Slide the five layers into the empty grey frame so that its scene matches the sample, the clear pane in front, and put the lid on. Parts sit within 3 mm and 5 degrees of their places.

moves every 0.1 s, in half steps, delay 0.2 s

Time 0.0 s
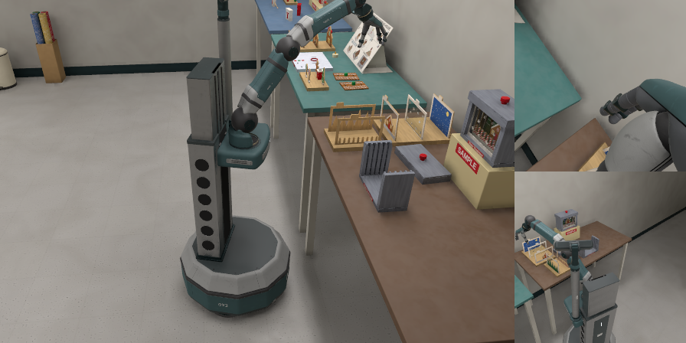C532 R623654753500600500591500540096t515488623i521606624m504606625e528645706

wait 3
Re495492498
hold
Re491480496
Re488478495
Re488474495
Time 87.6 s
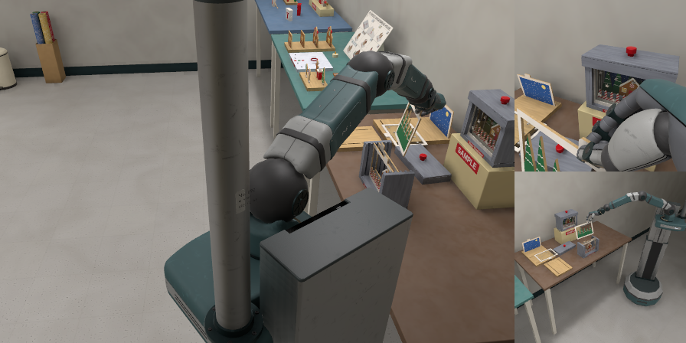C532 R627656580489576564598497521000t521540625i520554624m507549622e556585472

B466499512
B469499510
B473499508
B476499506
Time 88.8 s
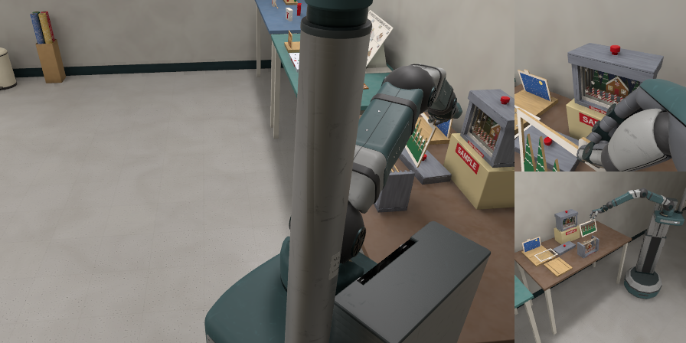C532 R633656565485576563596497527000t521540625i520554624m507549622e568585455

R491500507503496496500
R482500513506494491500
R466500523509490483500
R452500531512486480500
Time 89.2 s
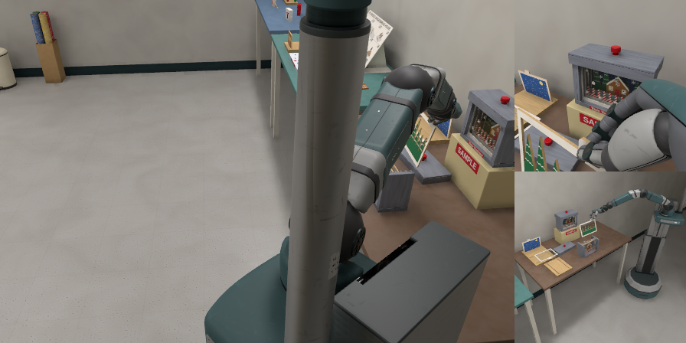C532 R631656567486576564595493530000t521540625i520554624m507549622e567585455

R446500532514484476500
R446500530514486476500
R456500523513488482500
R467500517508492487500
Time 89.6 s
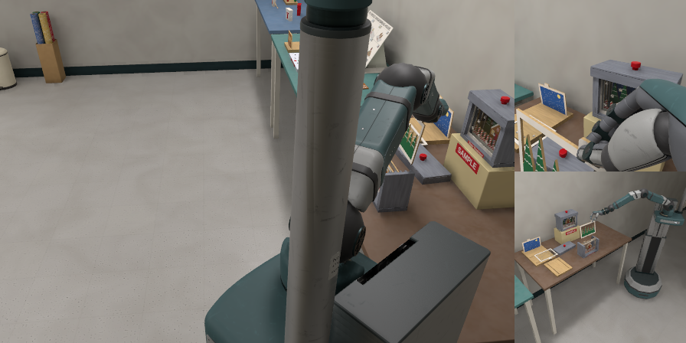C532 R623656572490572568590477537000t521540625i520554624m507549622e563585457

R483502507
R491500503502498498500
hold
hold
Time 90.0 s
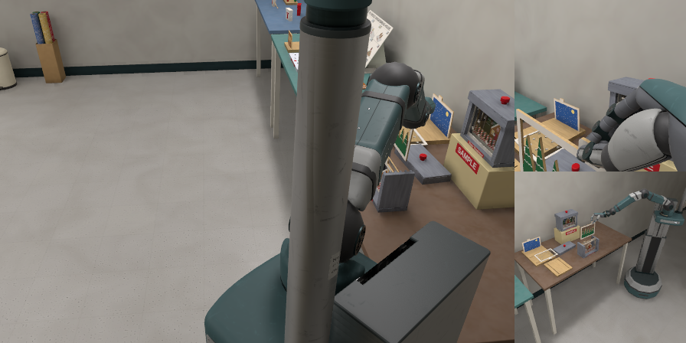C532 R617656575492570571586469540000t521540625i520554624m507549622e561585459

R502514502502500502500
R506530503502502502500
R506540501
R502536500
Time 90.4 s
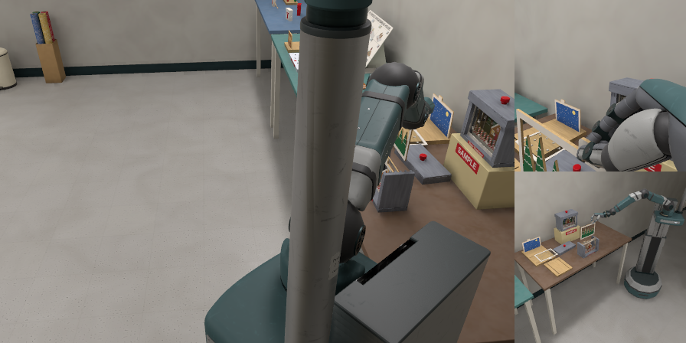C532 R617659576492569572586469539000t521540625i520554624m507549622e562587459

R500522498
hold
hold
R498506498500500498500
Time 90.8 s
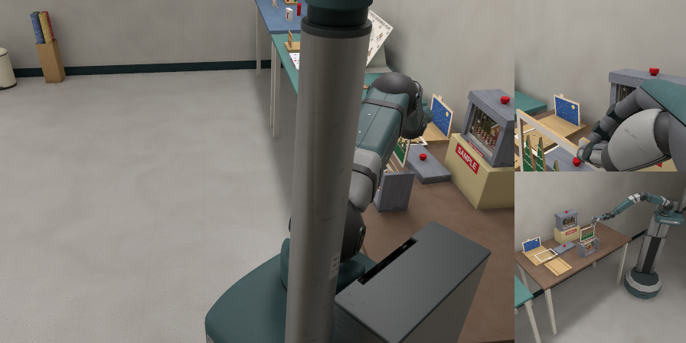C532 R618664576492569572587469539000t521540625i520554624m507549622e563591460

R498512498
R498514498
R500510498
R500506498
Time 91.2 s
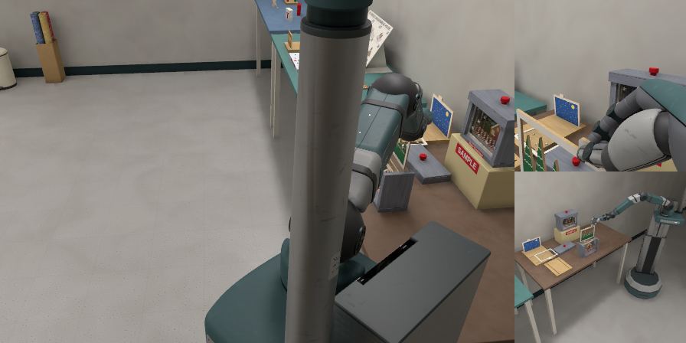C532 R618666575492569572586468539000t521540625i520554624m507549622e563592460

R498504498
R498508498
R500512500
R502516502
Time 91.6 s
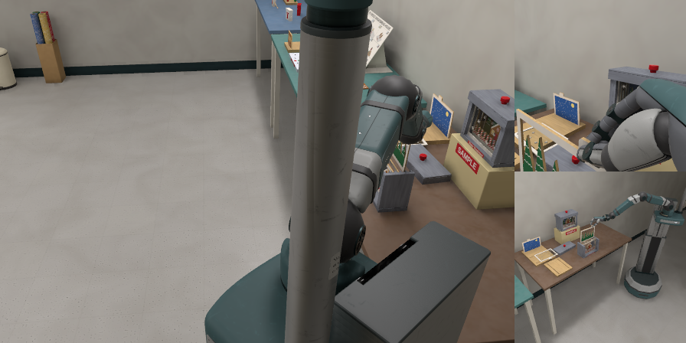C532 R617668575492569572586468539000t521540625i520554624m507549622e563593461

R501516504498500500500
R500512502
hold
hold
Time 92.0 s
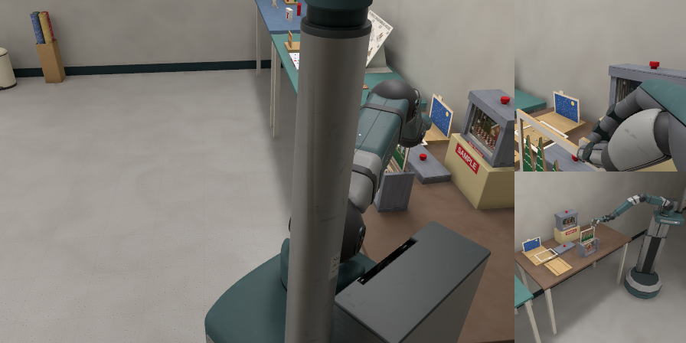C532 R618671575492569572586469540000t521540625i520554624m507549622e563595461

R500508502498500502500
R499518506496500501500
R499534506
R500544502
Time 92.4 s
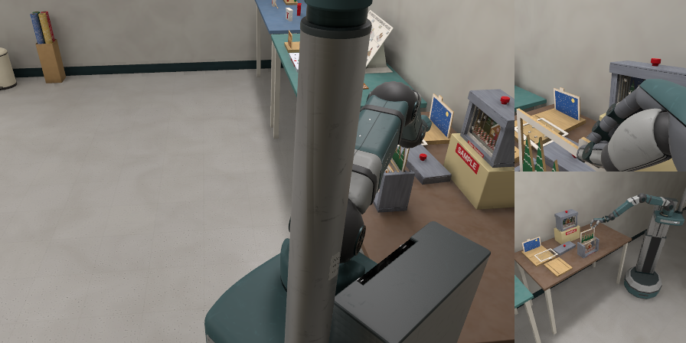C532 R618672576492570571586470540000t521540625i520554624m507549622e563597462

R500556500500500500500
R500564500
R500572498
R500570500
